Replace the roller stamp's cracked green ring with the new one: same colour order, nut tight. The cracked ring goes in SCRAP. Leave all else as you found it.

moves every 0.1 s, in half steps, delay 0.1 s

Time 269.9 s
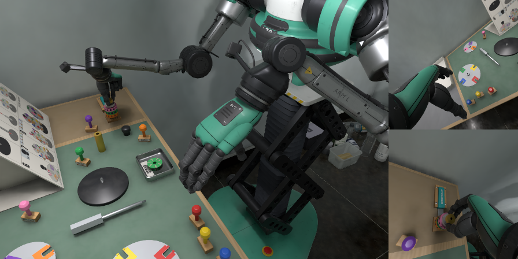C537 R419641485499600500493500600021t516527625i524564626m506560625r490542556l478541551e499606488 L507594349499600501589500546096t515512623i521394624m504394625r488393622l472396602e603587349

R500500500500386500500t499498500i500502500m500503500e558558589
R500498500499380502500t499495500i500505500m500508500r500499501l500499501e541542630
R501498498499378502500t500497500i500505500m500509500r500497503l500499504e532524640
R502498499500376500500t500499500m500506500r500499506l500499503
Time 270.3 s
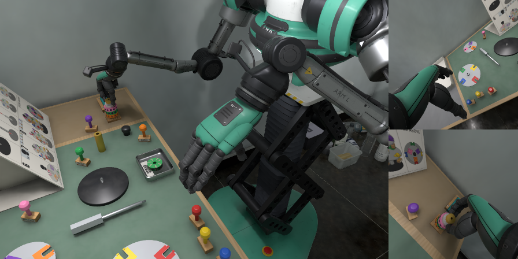C537 R419641485500600500424500564029t515523625i524568626m506566625r490541557l478541552e510617505 L507594349499600501589500546096t515512623i521394624m504394625r488393622l472396602e603587349

R502498499500376500500t500501500i500501500r500500505l501499506
R500496500499378502500r500499503l501499504
R498496499498378501500t500501500r500500502l501499504
R498498499498378501500r500500502
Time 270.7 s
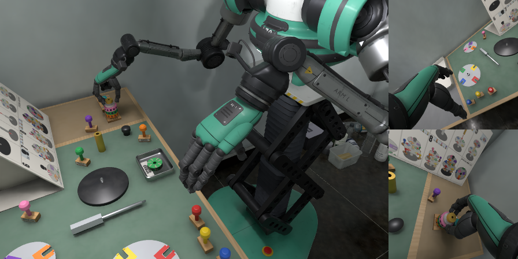C537 R420641485500600501402500482032t515523625i524570626m506570625r490540563l479539558e514616529 L507594349499600501589500546096t515512623i521394624m504394625r488393622l472396602e603587349

R498498499498378501500r500500502
R498496501496378499500r500500502
R498496501496378499500
R496498501498380501500
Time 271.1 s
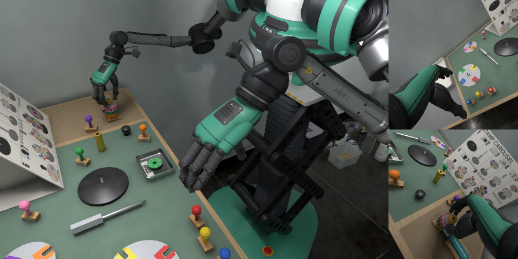C537 R420642485501600501450501413032t515523625i524570626m506570625r490540565l479539560e506606542 L507594349499600501589500546096t515512623i521394624m504394625r488393622l472396602e603587349

R496498499498378501500
R498498499498378499500
R498498499498380499500
R499498498498388499500
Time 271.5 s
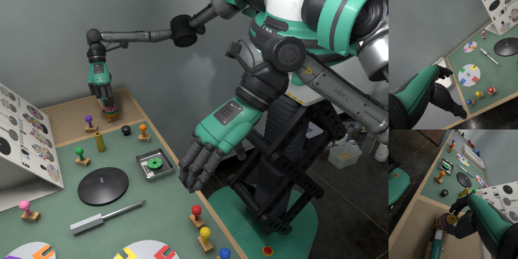C537 R419642485500600500534500406032t515523625i524570626m506570625r490540566l479539560e489595533 L507594349499600501589500546096t515512623i521394624m504394625r488393622l472396602e603587349

R500498500500404500500
R502496501502442501500
R502496501502476501500
hold
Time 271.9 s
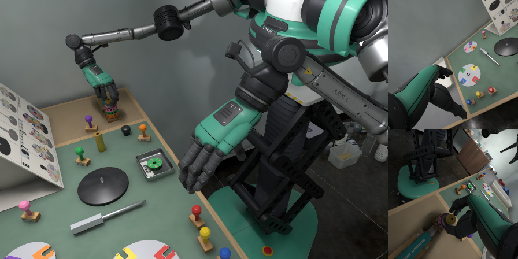C537 R419641486500600500578500438032t515523625i524570626m506570625r490540566l479539560e476582516 L507594349499600501589500546096t515512623i521394624m504394625r488393622l472396602e603587349

hold
hold
hold
R498500499500502500500t500506500i500494500m500495500
hold
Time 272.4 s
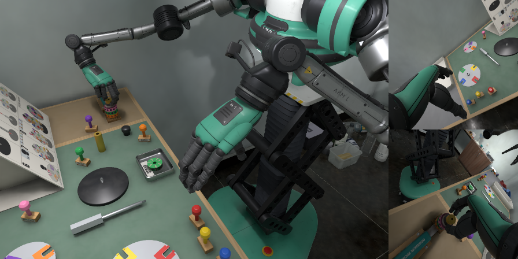C537 R419641486500600500579500439032t515523625i524570626m506570625r490540566l479539560e476582516 L507594349499600501589500546096t515512623i521394624m504394625r488393622l472396602e603587349

R500500500500502500500t500506500i500494500m500495500
R500500500500502500500t500500499i500494500m500495500
R500500500500504500500i500498499m500495500
R500500500500506500500m500495500
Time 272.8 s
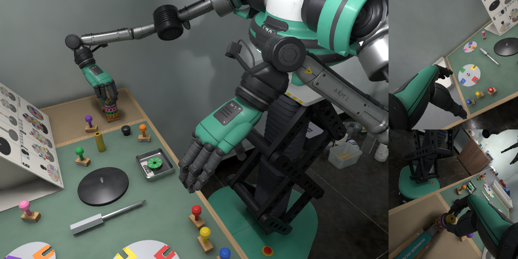C537 R419642486500600500578500438022t515527625i524564626m506564625r490540566l479539560e476582516 L507594349499600501589500546096t515512623i521394624m504394625r488393622l472396602e603587349

R499500502500510500500t501509499i499495499m500498499l500500499
R499500502500516500500t501517496i499491498m500496497r500500497l500500498
R500500500500528500500l501500497
R502500501501540498500t502515496i498490497m500494497r500500497
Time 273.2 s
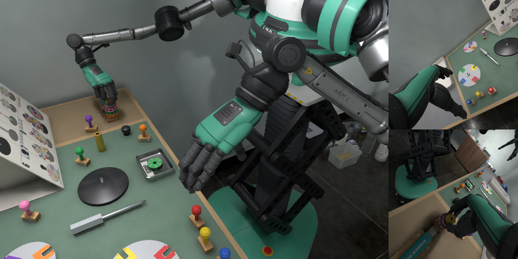C537 R419642486500600500573500432019t515528624i524563626m506562625r490540565l479539559e477584518 L507594349499600501589500546096t515512623i521394624m504394625r488393622l472396602e603587349

R502500501501560498500r500500497l501501497
R502500501500580500500t504516496r500500497
R501498502500598500500t505518495i498490497m499493498r500500497l500500498
R501498502500608500500t505520494i498489496m499493497r500500497l500500498
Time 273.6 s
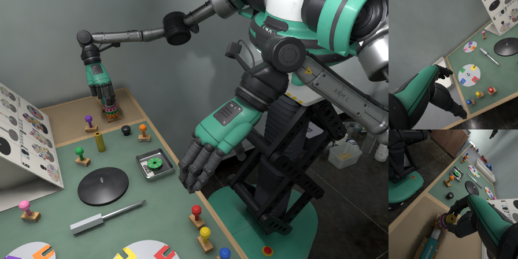C537 R419642485501600501540500408018t513529624i524562626m507561625r490540561l479540555e485592529 L507594349499600501589500546096t515512623i521394624m504394625r488393622l472396602e603587349

R501498502500612500500t505521494i498488496m499492497l500500498
R502500501500614500500r500501498l500501498
R502500501500614500500t505520494
R502500501500614500500
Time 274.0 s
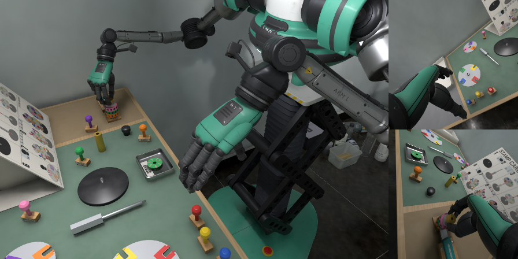C537 R419642485501600501463501407018t513529624i524562626m506561625r490540558l479540552e500602542 L507594349499600501589500546096t515512623i521394624m504394625r488393622l472396602e603587349

R502500499499614502500t506520493r499501499l500501499e550542485
R501500498499616502500
R500500500500616500500
R500500500502616499500i498487496r500502499
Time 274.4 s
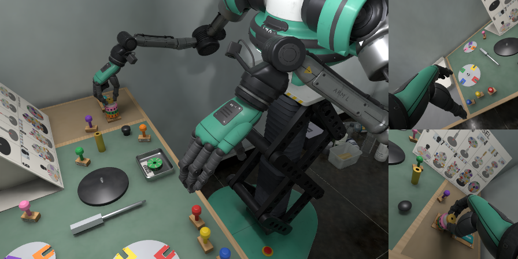C537 R420642485500600499407500463018t514529624i524562626m505561625r490541557l478541551e511610541 L507594349499600501589500546096t515512623i521394624m504394625r488393622l472396602e603587349

R502500499502614499500
R502500499502614499500
R501500498502614499500
R501500498503616497500
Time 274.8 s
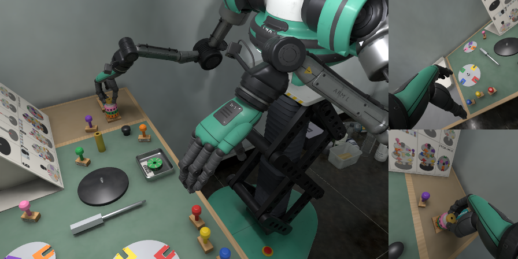C537 R420641485499600498409500542017t515530624i525563626m505560625r490543556l478541551e511616523 L507594349499600501589500546096t515512623i521394624m504394625r488393622l472396602e603587349

R501502498501616496500
R501502496501612496500
R501500498503604497500e451448401
R501500498503590497500e462442398
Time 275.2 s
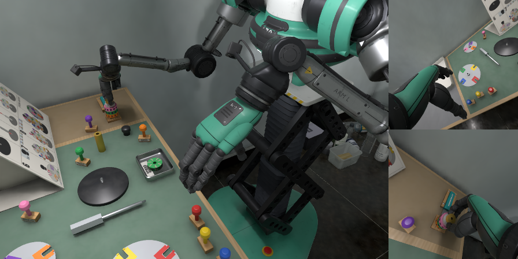C537 R419641486499600499468501595017t515529624i525562626m505560624r490543556l478541551e502612500 L507594349499600501589500546096t515512623i521394624m504394625r488393622l472396602e603587349

R501502496501556496500m500495498
hold
Rt504519494i497488496m501496498
Rt505521494i497487496m500495498
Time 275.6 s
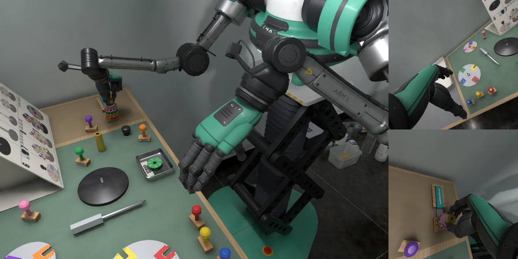C537 R419641486499600500511500599017t515529624i525562626m505560624r490543556l478541551e497604487 L507594349499600501589500546096t515512623i521394624m504394625r488393622l472396602e603587349

Rt503516496i498490497m500496499
R501502498500496500500t501506499i500497499m500499500
R502502499500488500500t500499500i501500500m499500500
R502502499500460500500t500499500i500501500m500501500e528528512
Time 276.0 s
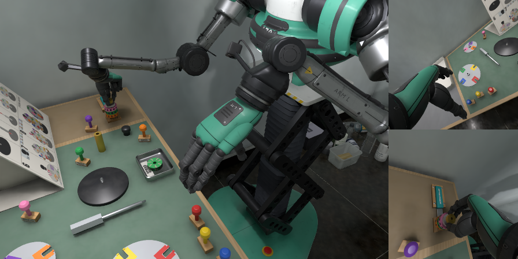C537 R419641486499600500510500599018t515528624i525562626m506560625r490543556l478541551e497604487 L507594349499600501589500546096t515512623i521394624m504394625r488393622l472396602e603587349

R500502500500430500500t500498500i499502500m500502500
R502500501500404500500t500498500i499502500m500503500
R502498501500388500500t500495500i500506500m500507500r500499501l500499501e557556586
R499496502501380502500i500506499m500508500r500499502l501498503e541542628
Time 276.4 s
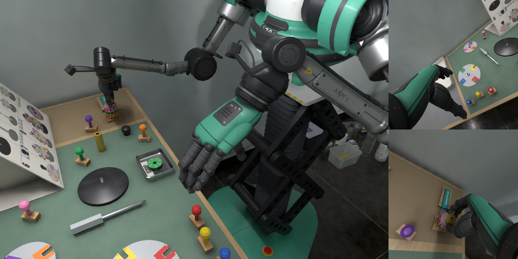C537 R419641485499600500467500595023t515525625i525565626m505562625r490543556l478541551e505612494 L507594349499600501589500546096t515512623i521394624m504394625r488393622l472396602e603587349

R500498500501378502500t500499500i499504499r500498506l500498505e532524640
R501500498500376500500t500501500r500499504
R501500498498378499500m501500500l500500502
R500496500498378501500r500498503l501500502
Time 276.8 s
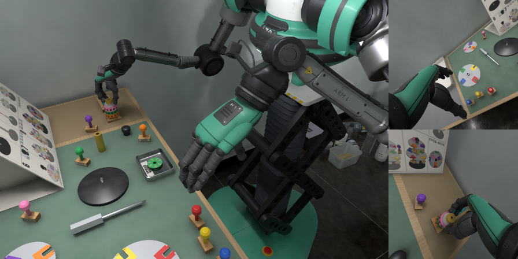C537 R420642485500600501407500536033t515523625i524570625m505570625r490541561l478539556e513618519 L507594349499600501589500546096t515512623i521394624m504394625r488393622l472396602e603587349

R500496500498378501500i500499500
R498498499498378501500r500499503
R498498499498378499500l500500502
R498498501498380499500
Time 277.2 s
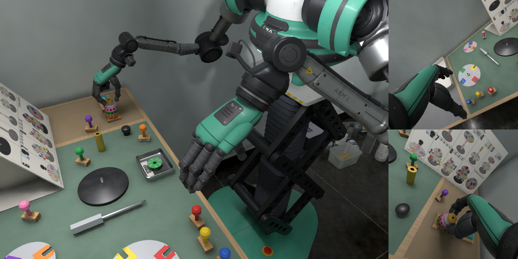C537 R420642485500600501412501452032t515523625i524570625m506570625r490539564l479539558e512612538 L507594349499600501589500546096t515512623i521394624m504394625r488393622l472396602e603587349

R498498501496380499500r500501501
R496498501496378499500r500501501e422454468
R496496499496378499500
R499498498498378499500
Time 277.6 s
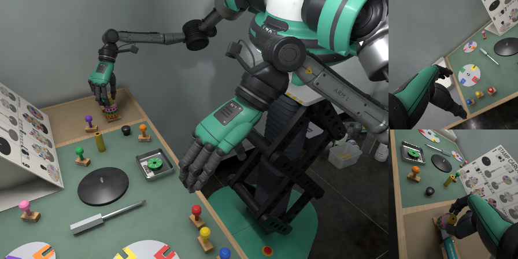C537 R420642486500600501479501402031t515523625i524569625m506570625r490540565l478539559e498601539 L507594349499600501589500546096t515512623i521394624m504394625r488393622l472396602e603587349

R498498499498380501500
R498498499498388499500
R498498499500404500500
R500496500500440500500
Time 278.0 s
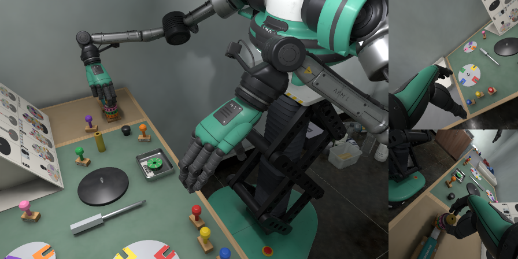C537 R419642485500600500560500420031t515523625i524569625m506570625r490540566l478539559e480588523 L507594349499600501589500546096t515512623i521394624m504394625r488393622l472396602e603587349

hold
hold
hold
hold
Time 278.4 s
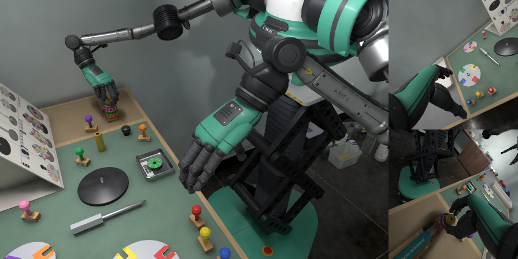C537 R419642486500600500579499438031t515523625i524569625m506570625r490540566l478539559e476581515 L507594349499600501589500546096t515512623i521394624m504394625r488393622l472396602e603587349

hold
R501500498502500501500t500506500i500496500m500496501
hold
Rt500505500i500495500m500495500
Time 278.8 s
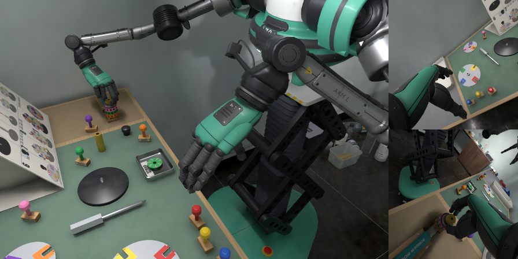C537 R419642486500600500578500438029t515525625i524568625m506569625r490540566l478539559e476582515 L507594349499600501589500546096t515512623i521394624m504394625r488393622l472396602e603587349

R502498501500502500500t500499500i500495500m500494500
R500498500500504500500t500499500i500495500m500494500
R500498500500506500500i500501500m500497500
R499500502500510500500t501511498i499498499m500498498
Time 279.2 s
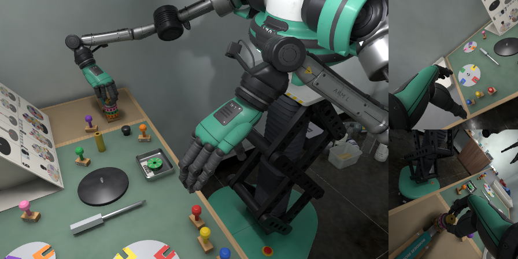C537 R419642485500600501578500437022t515526625i524563626m506562626r490540566l478539559e476582515 L507594349499600501589500546096t515512623i521394624m504394625r488393622l472396602e603587349

R499502502500516500500t502519495i499494498m500495497r500500497l501500498
R502500501500526500500t502520494i499492498m499494497
R502500501500540500500i499491497m499493497r500500497l501500497
R502500501500562500500i498490497m499492497r500500497
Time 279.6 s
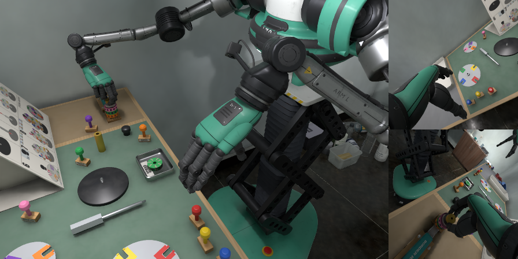C537 R419642486500600501570500428019t514529624i524564625m506562625r490540563l479539558e478585519 L507594349499600501589500546096t515512623i521394624m504394625r488393622l472396602e603587349

R502498501500580500500t504518495i498489497m500492497r500500497l501500498e552550575
R502498501500596500500t504520494r500500497l500500498
R502498501500608500500r500500497l500500498
R502498501500614500500l500500498
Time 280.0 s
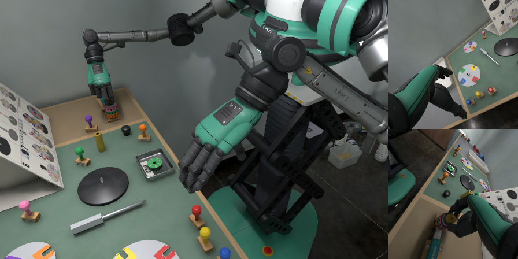C537 R419642485500600501523501403018t513529624i524563625m506561625r490540560l479539555e488595533 L507594349499600501589500546096t515512623i521394624m504394625r488393622l472396602e603587349

R502498501498614499500
R502498501498614499500t505520494r500501498l500501498
R502500501500614500500e559536512
R501500498502614501500
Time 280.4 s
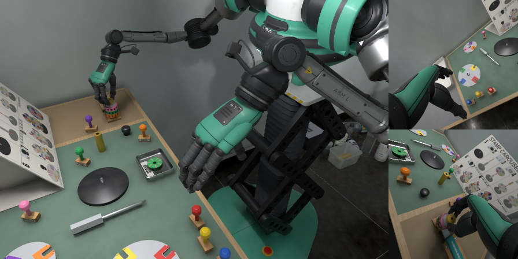C537 R420642486501600500445501416018t513529624i524563625m506561625r491540558l479540553e503602545 L507594349499600501589500546096t515512623i521394624m504394625r488393622l472396602e603587349

R501500498502614501500t506520494r499502499l500501499
R502500499500614500500e523548432
R502500499500616500500
R501500498502616499500i498488496r500501500l500501500
